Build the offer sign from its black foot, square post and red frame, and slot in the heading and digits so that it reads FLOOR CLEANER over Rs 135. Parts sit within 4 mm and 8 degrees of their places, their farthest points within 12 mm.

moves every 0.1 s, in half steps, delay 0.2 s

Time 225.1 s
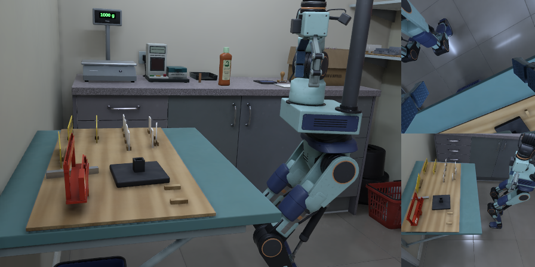C515 R572531502503600506501506400138e590440582

hold
B502502501
B507506505
B515512510
B522519514
B528524518
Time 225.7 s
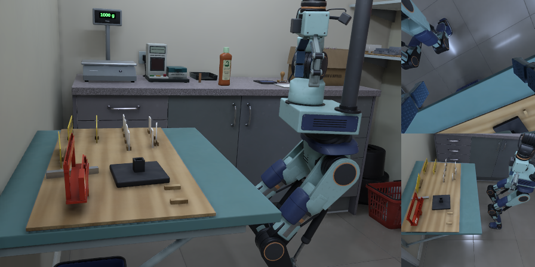C515 R571531500503600505502505400138e589440580

B534529522
B538532525
B540535526
B541536527
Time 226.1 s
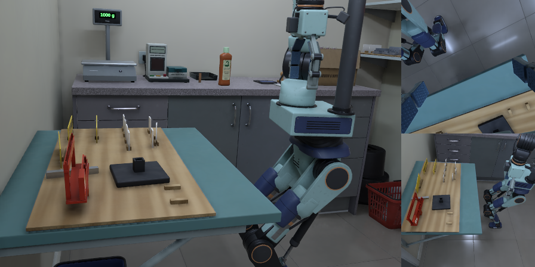C515 R565531487503600506508505400138e579440569

B542536527
B541535527
B538533525
B535531523
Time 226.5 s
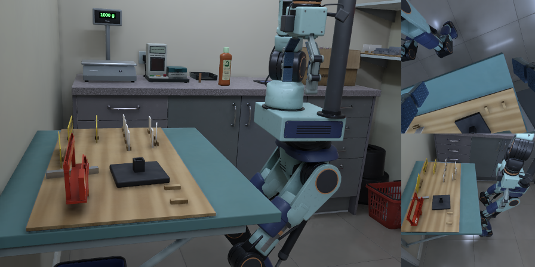C515 R557531466502600506516506401138e565440550

B531527520
B525521516
B518515512
B510509507
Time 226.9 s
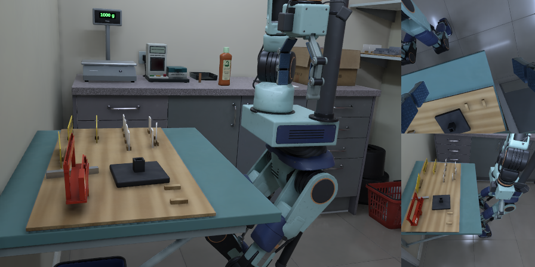C515 R553531449502600506522506403138e554440533

B504503503
hold
hold
hold
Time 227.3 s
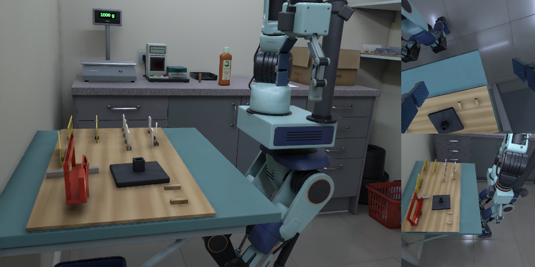C515 R552531445502600506524506403138e551440526

hold
hold
R473510509500500500460
R442522517499500502460
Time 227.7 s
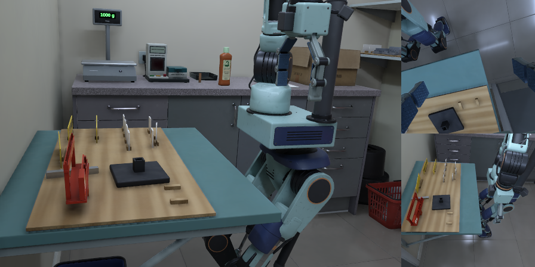C515 R552531445502600506524506403138e551440527

R412532525498498506460
R397536530496496509460
R389540533494494511460
R385542534494494511460
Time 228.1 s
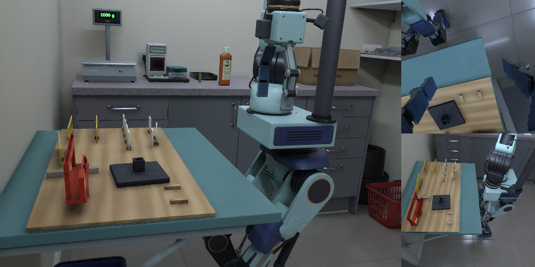C515 R538536449499600505525505403108e550439529

R387540534496494511460
R387540533495494513460
R387542533495494513469
R385542534493494512500
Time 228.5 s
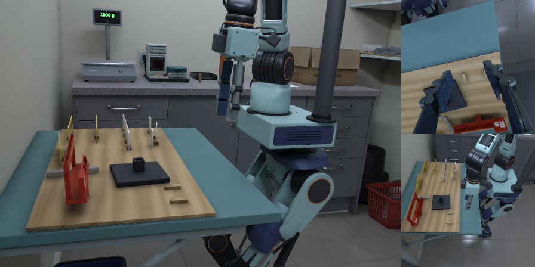C515 R513545457491600501529504404050e547439532

R386540532493494512500
R387540533493494514500
R388540531493494514500
R387540533493494512500
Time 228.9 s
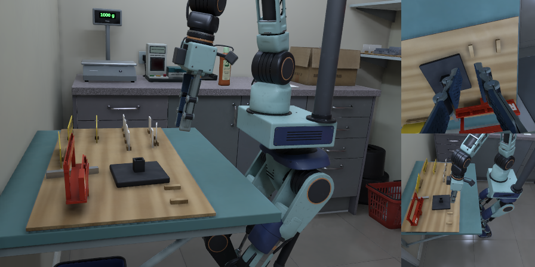C515 R488554464483598496533502406026e541440531

R386540532493494512500
R386542532493494512500
R388540531493494512500
R389538529494496511500
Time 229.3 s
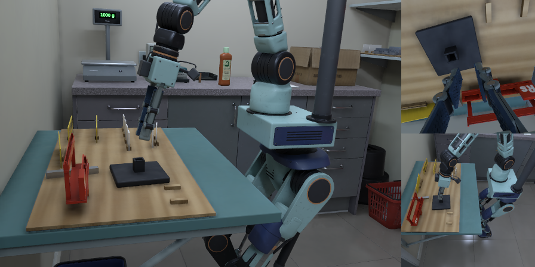C515 R463563472474596490538501407026e532443529

R408532523495498507500
R432524517
R465512508
R489504502499500502500
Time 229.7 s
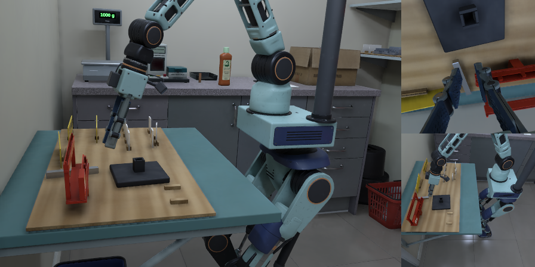C515 R442571478470594487540500408026e519448528

hold
hold
R482524504
R464550510
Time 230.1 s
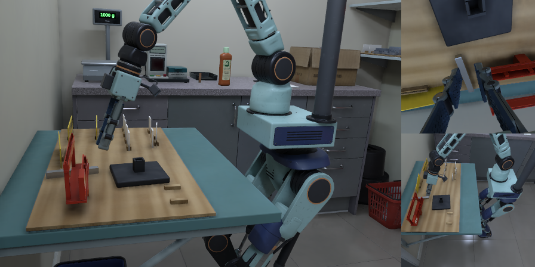C515 R439572479469594486540500409026e515450528

R463564512
R476562508
R490552505
R496540500
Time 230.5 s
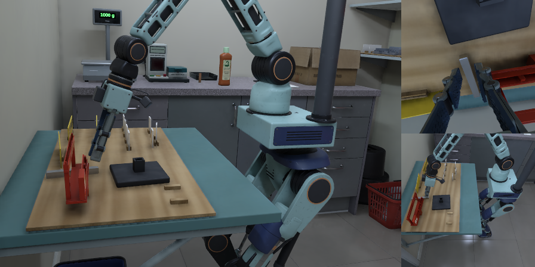C515 R432582481469594487540500409026e508455527

R501520498
hold
R500500500500498500500
hold
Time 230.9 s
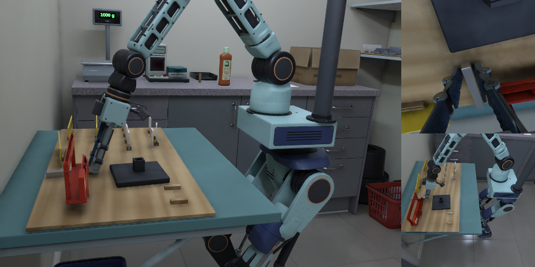C515 R431589481469594487540500409026e504460524

hold
R500500500500500500474
hold
hold
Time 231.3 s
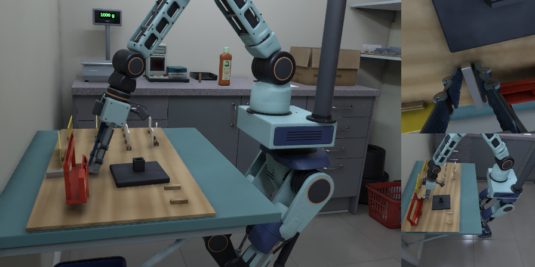C515 R431589481469594486541500409026e504460524

hold
hold
hold
hold
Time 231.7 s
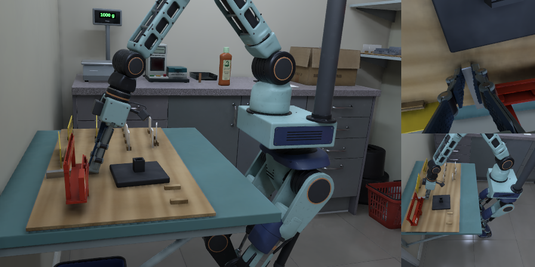C515 R431589481469594486541500409015e504460524

hold
R502474501500502500500
R506448502501506496500
R514436503507522481500
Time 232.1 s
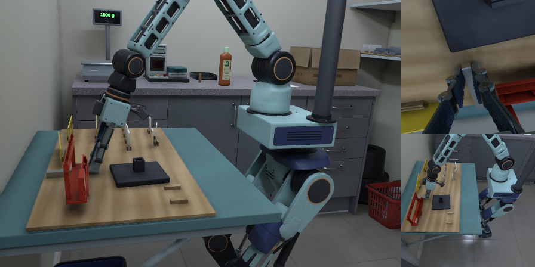C515 R432589481469594486541500409015e504460524

R522440504511538464500
R525444503511548453500
R529450502508550450500
R529452502503552448500
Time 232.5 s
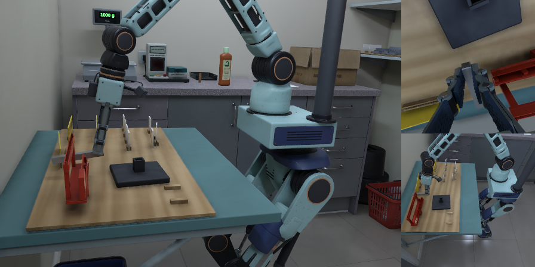C515 R435576482484599496522500402015e507457525

R529452502498552448500
R528450504494554447500
R529452502489552449500
R530452500482552451500
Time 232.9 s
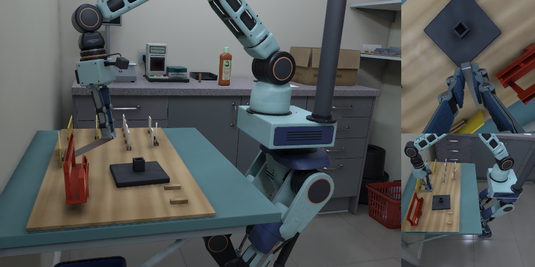C515 R441565482521598496483499401015e499463525

R530450500478554451500
R528450500474552454500
R528450500471552457500
R530452500465552461500
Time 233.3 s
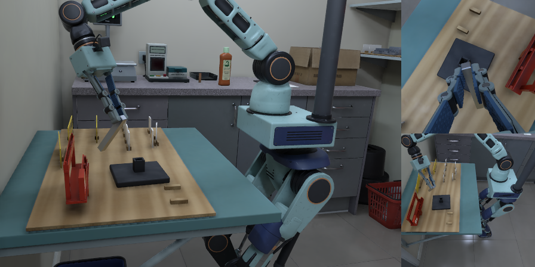C515 R448555482548582469446500416015e492467533

R533456502462552464500
R535472503460552470500
R537490503460550475500
R526522503470536482500
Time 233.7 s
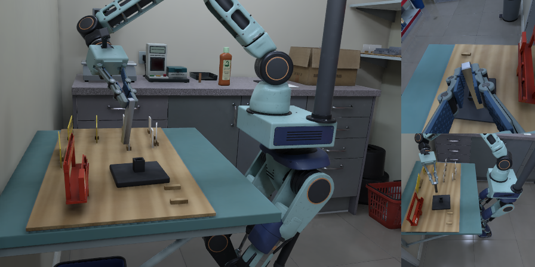C515 R455545483548555431418499443015e494463547

R513544500481522489500
R503536499
R502514501498502499500
hold
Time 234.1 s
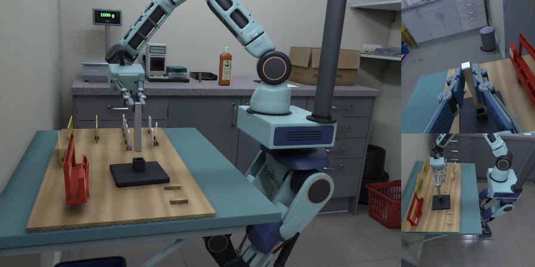C515 R459550483534534412407500464015e495462557

hold
hold
R502504501
R502508501
R502510501
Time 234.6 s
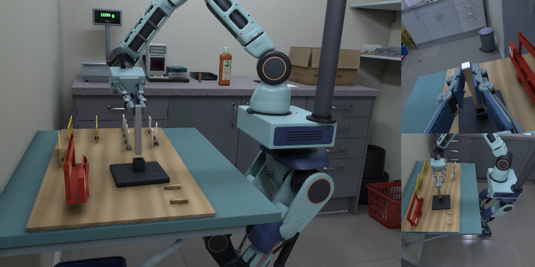C515 R459551483534534412407500464015e495462557

R502512501
R504512501
R502512501
R500510500
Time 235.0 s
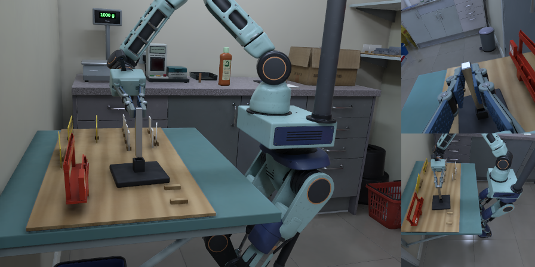C515 R460553483534534412407500464015e494463557

R500510500
R500510500
R500512500
R500512500
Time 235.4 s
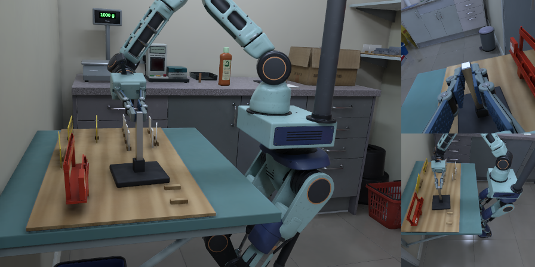C515 R460556483534534412407500464015e493465557

R500512500
R500512500
R498510499
R498510499
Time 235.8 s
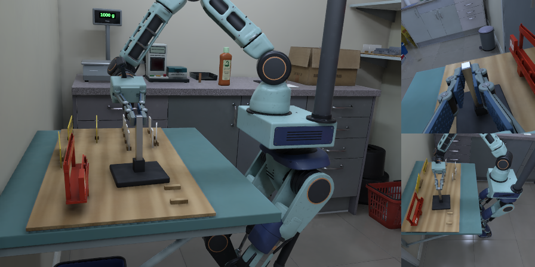C515 R460558483534534412407500464015e491466558

R500512500
R500512500
R500512500
R500510500
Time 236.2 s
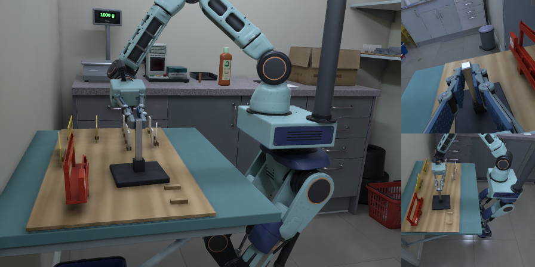C515 R460561483534534412407500464015e490468557

R500510500
R500510500
R500514500
R500500500
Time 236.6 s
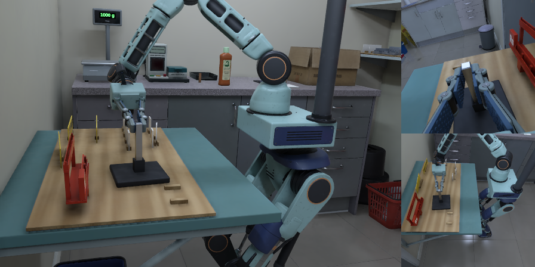C515 R460563483534534412407500464015e489469558

hold
hold
hold
hold
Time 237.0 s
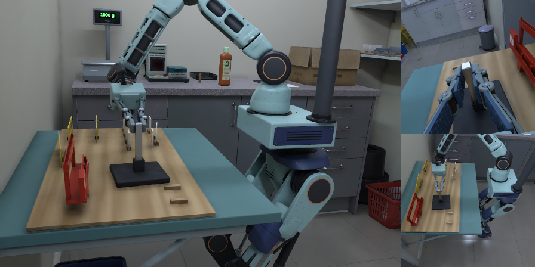C515 R460563483534534412407500464015e489469558

hold
R500500500500500500517
hold
hold
hold
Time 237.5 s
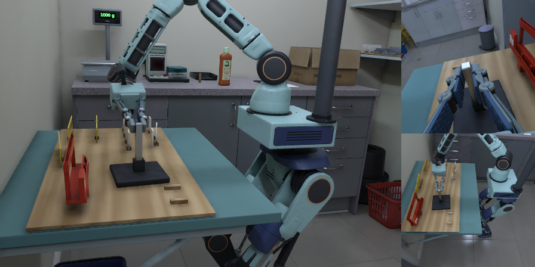C515 R460563483534534412407500464018e489469558

hold
hold
hold
hold
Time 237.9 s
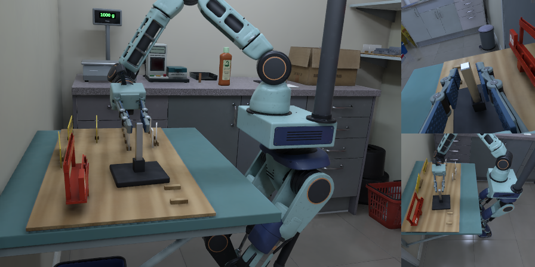C515 R460563483534534412407500464032e489469558

hold
hold
R493494519
R486482537
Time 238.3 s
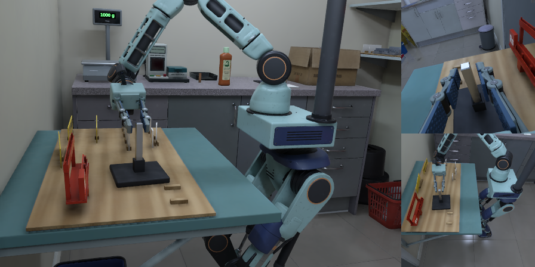C515 R460563483534534412407500464032e489469558

R484460543507500503500
R484440530519502507500
R482446491532502512500
R478464451541502515500
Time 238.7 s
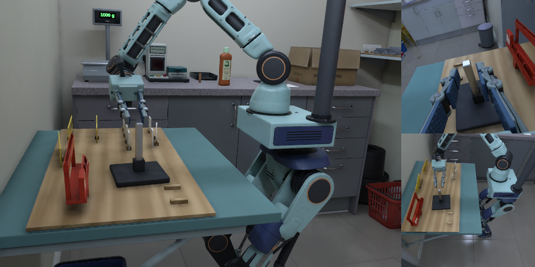C515 R457557491533538414406500465032e491466559

R472484426548502516500
R472498421548504516500
R468506420547504518500
R468510420547504518500
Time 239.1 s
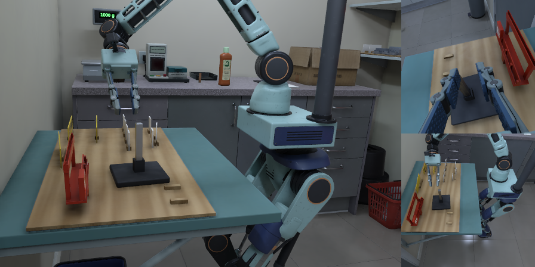C515 R452550480526566429406501466032e504454549

R470512420547504518500
R469512418548504516500
R469514418548506516500
R470514420546506515500
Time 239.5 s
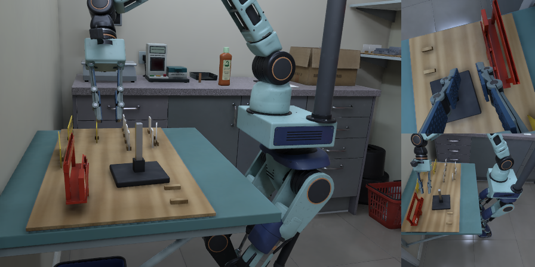C515 R445551462514589457405500469032e508454532

R471512423544504514500
R471512429540504513500
R473512436529504509500
R477510442515502506500
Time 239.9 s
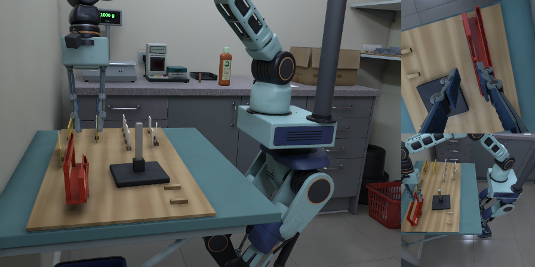C515 R439553445504599489404500472032e506467509

R484508462507500503500
R493506485502500501500
hold
hold
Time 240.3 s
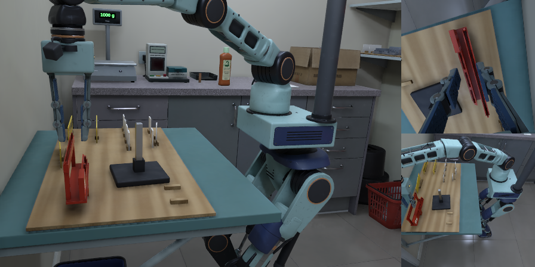C515 R435555434500600501404500473032e500488494

R499502504
R486510520
R475520538
R476532536
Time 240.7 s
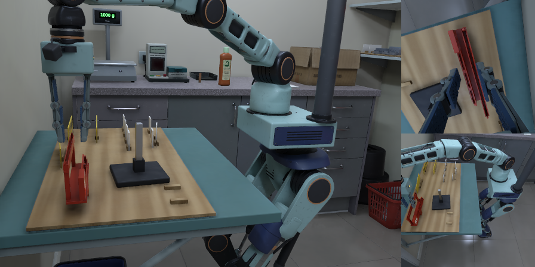C515 R435555435500600500404500473032e500488494

R488540521
R497542507
R499534502
R500520500
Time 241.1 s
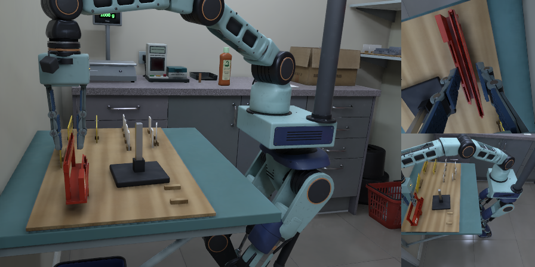C515 R430562441500600500404500473032e498486497

hold
hold
hold
R500500500500500500468
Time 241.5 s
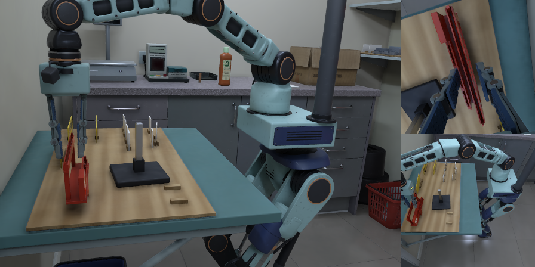C515 R431566441500600500404500473032e498487497

hold
hold
hold
hold
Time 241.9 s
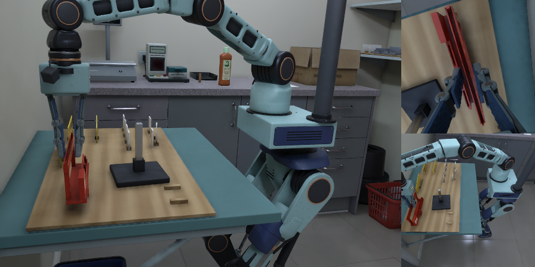C515 R431566441500600500404500473014e498487497

hold
hold
hold
hold
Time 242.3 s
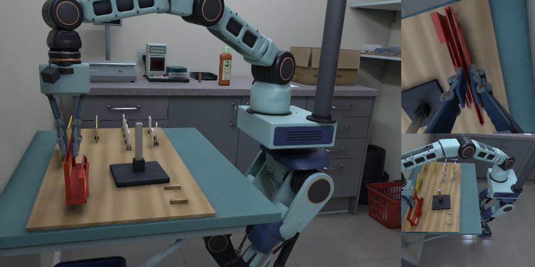C515 R431566441500600500404500473009e498487497

hold
R498478499
R498456499
R501440503
R504436506
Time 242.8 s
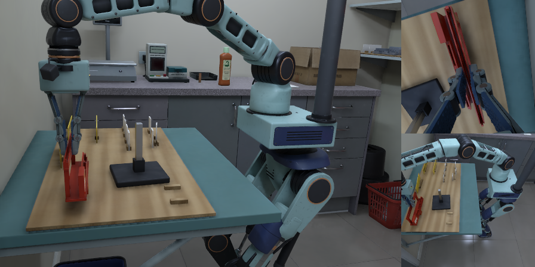C515 R430563441500600500404500473009e498487497

R516424521500496500500
R530418541498494499500
R546420560498494499500
R554430572498494499500
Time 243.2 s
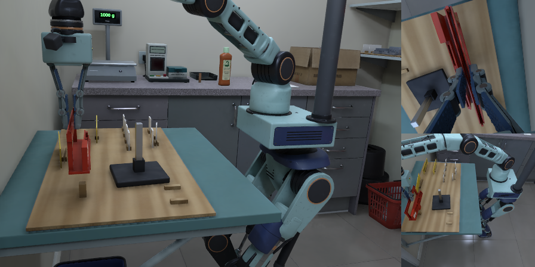C515 R433549444500600500404500472009e500481499

R561440576499492497500
R560446580501492498500
R560452580501494498500
R559460577499494497500
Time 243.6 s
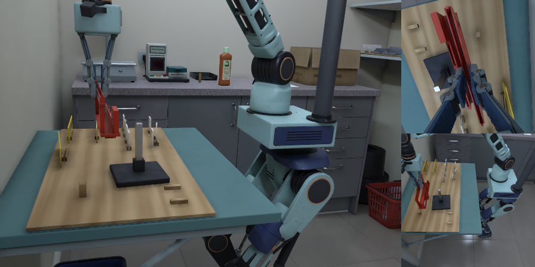C515 R444534460500600497406499467009e513459512

R546480564
R531500544
R514508520
hold
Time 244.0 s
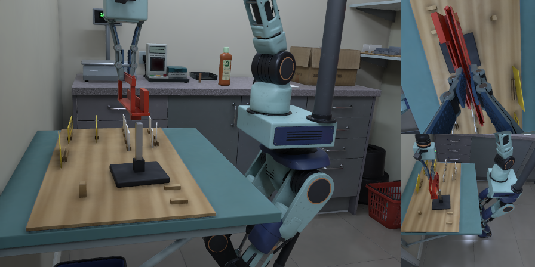C515 R455527475500600496407499464009e527446525

hold
hold
hold
R500504500
